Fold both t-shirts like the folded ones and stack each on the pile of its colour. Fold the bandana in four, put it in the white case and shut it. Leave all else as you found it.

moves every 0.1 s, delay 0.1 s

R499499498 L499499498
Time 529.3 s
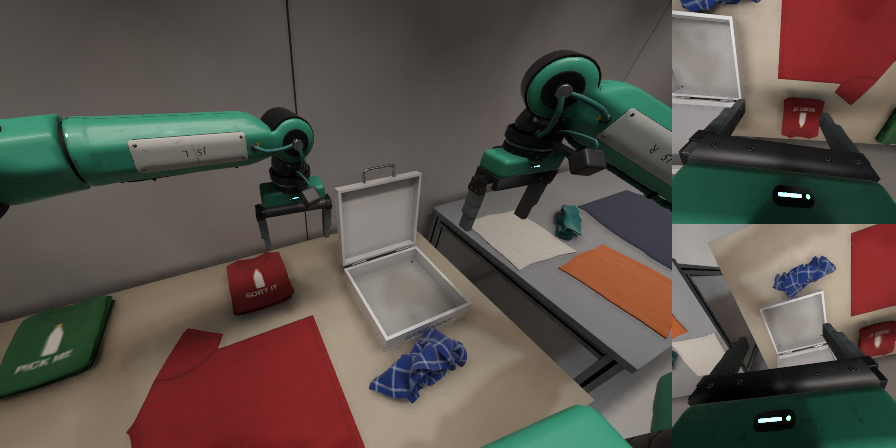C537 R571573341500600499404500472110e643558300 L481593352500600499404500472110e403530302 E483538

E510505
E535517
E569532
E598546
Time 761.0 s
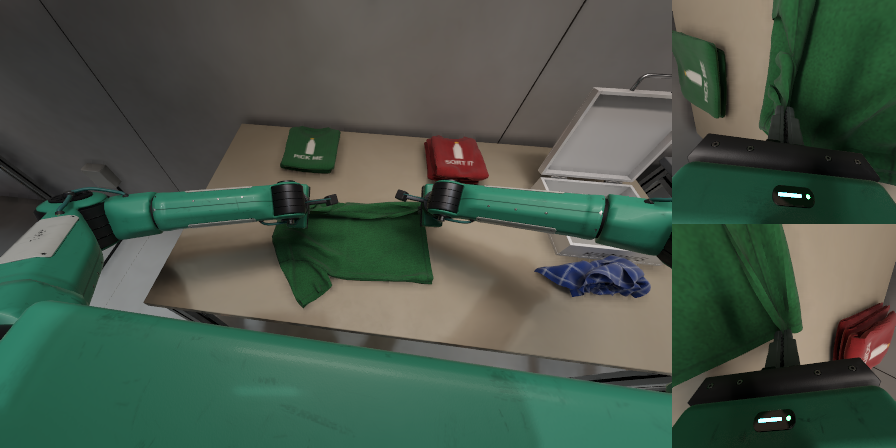C555 R566663371507585552507447585002e632579293 L479659369508583554492555417003e385599317 E508555

R499505498504500499500 L499510497505499499500
L499505499
R500500499501500500500 L500501499501500500500
hold
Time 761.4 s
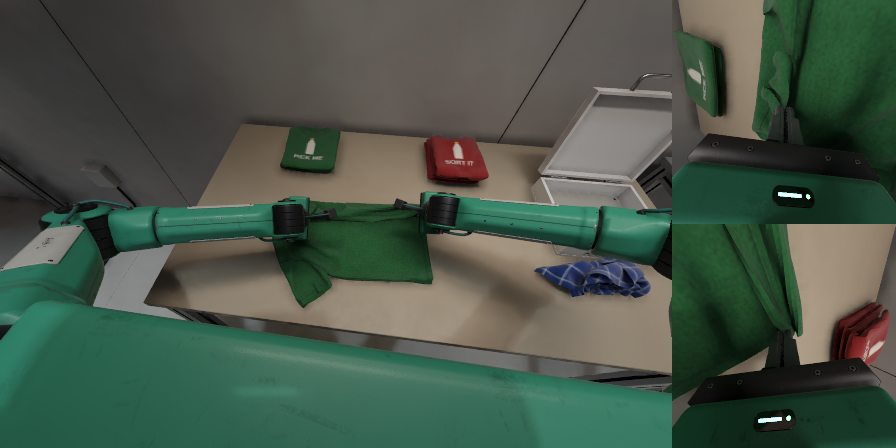C555 R566666371509581558507442581002e632582291 L479664368509579561494561421003e384603314 E508555

hold
hold
hold
R499499497 L499500499
R499500494 L499501498
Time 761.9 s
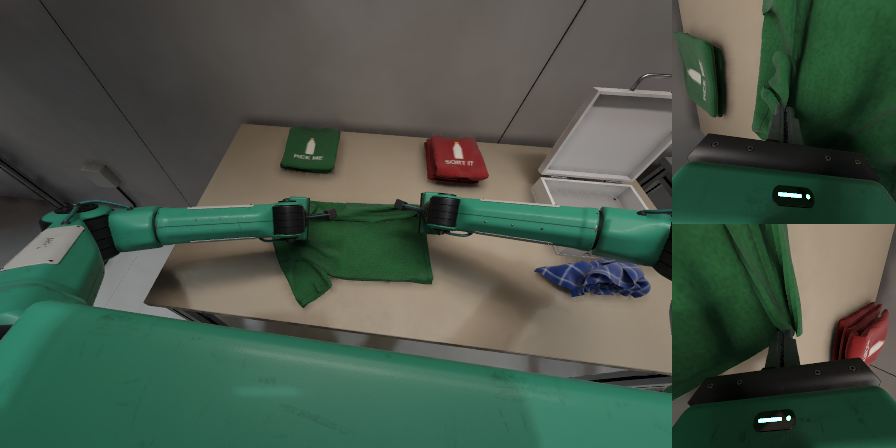C555 R566666370508581558507441581002e632582291 L479664367509579561494561421003e384603314 E508555

R499500491 L499502497
R500501489e502499499 L500503496
R500501489 L500503497
R499501490 L500502497
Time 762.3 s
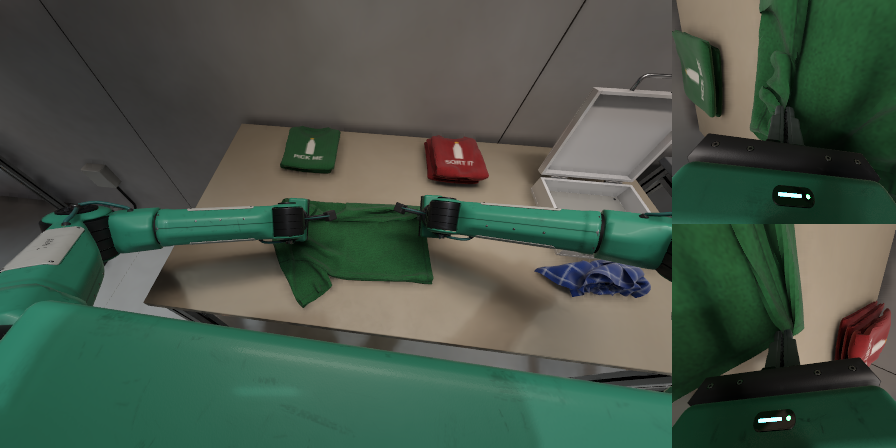C555 R566666367508581558507441581002e633582290 L478665367509579561494561421003e384604314 E508555

R499500493 L500501498
R500500494500499499500 L500501498
hold
hold
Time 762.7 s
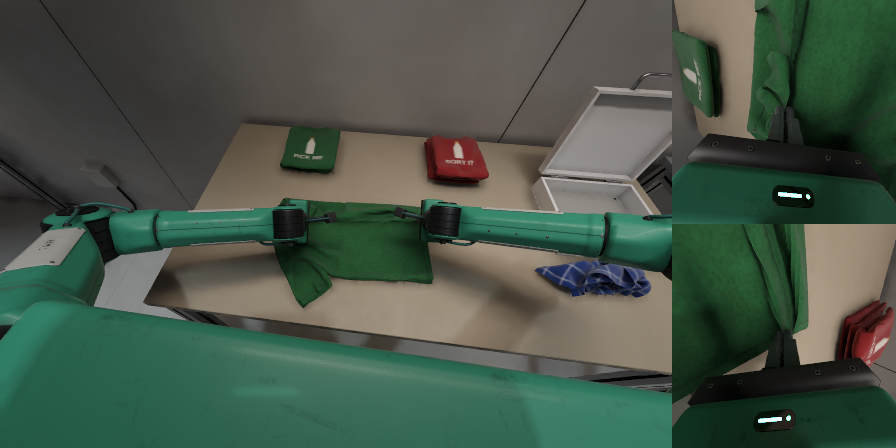C555 R566666364508581558506441581002e634582289 L478666366509579561494561421003e384604314 E508555

hold
hold
hold
R499498499501500500511 L499498499500500500510
R499496497500500500529 L499496497500500500528
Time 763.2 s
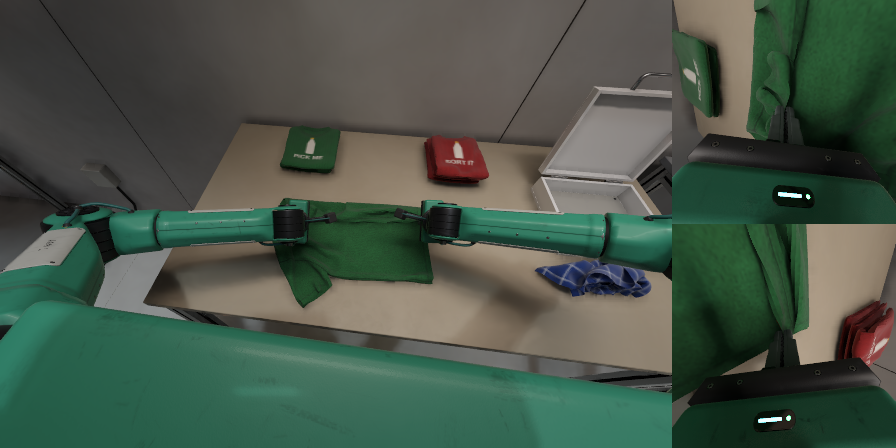C555 R566666364509581558506441581003e634582289 L478666366509579561494561421003e384604313 E508555

R499491489498500501500 L499490490498500500500
R498485481497500501503 L499484482495500500504
R497480473495500501500 L499479474492499501500
R497479469492500501500 L499478469489499502500
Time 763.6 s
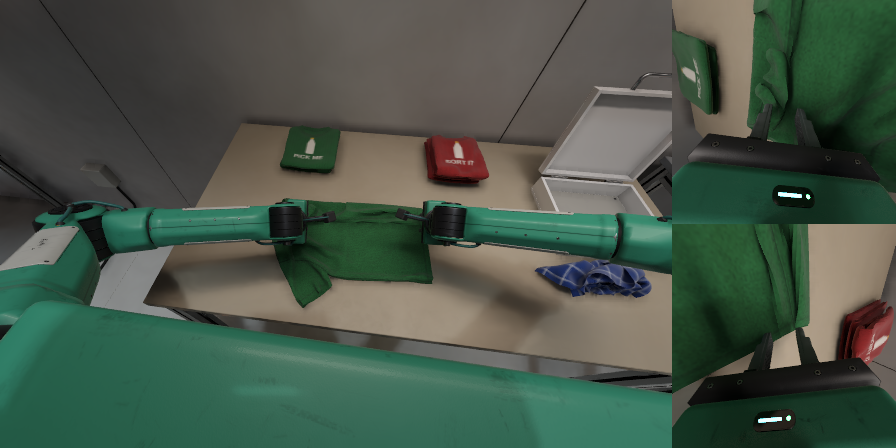C555 R565662359508583556506444583034e636580288 L478661361509582557494557418034e383602313 E508555

R497481470490500501500 L500480466488500502500
R498483472489500501500e505483498 L501482464488500502500e501491506
R497484473488500501500 L502484463488500501500
R498485474487500501500 L503485462487500501500
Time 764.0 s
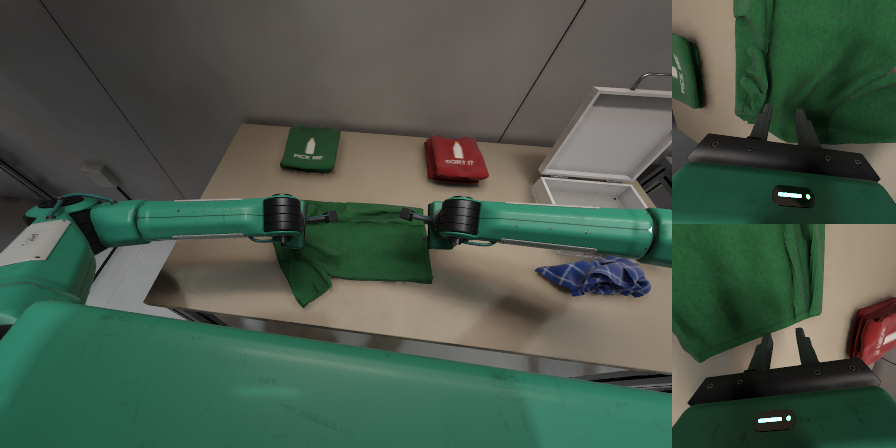C555 R564654347506590543507456590034e639574285 L478653347506590542492543410034e382599315 E508555

R497488474486501502500 L504488461487500502500
R497492474486501502500 L504492460487500502500
R498498473487500502500 L504498460487500502500
R498502473488500501500 L503503460488500502500
